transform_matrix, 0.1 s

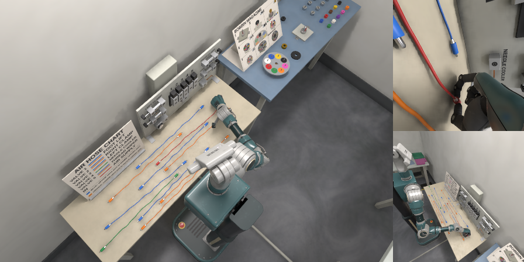R 420 -550 8, 0 -64 -77, 100 0 0, 0, tips 17 35 105, 27 56 107, 6 43 71, -10 40 63, -21 39 56. Base. Camera -30 269 1702, 23 -31 -92, -73 -68 4
matrix: 0.002 1.000 0.002 0.420 0.767 -0.001 -0.642 -0.550 -0.642 0.003 -0.767 0.008; gripper: 0.000; thumb: 0.017 0.035 0.105; index: 0.027 0.056 0.107; middle: 0.006 0.043 0.071; ring: -0.010 0.040 0.063; little: -0.021 0.039 0.056
base: 0.000 0.000 0.000

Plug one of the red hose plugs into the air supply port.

matrix: -0.009 1.000 0.002 0.420 0.774 0.008 -0.633 -0.546 -0.633 -0.004 -0.774 0.023; thumb: 0.019 0.049 0.098; index: 0.022 0.045 0.099; middle: 0.006 0.043 0.069; ring: -0.010 0.040 0.060; little: -0.020 0.040 0.055
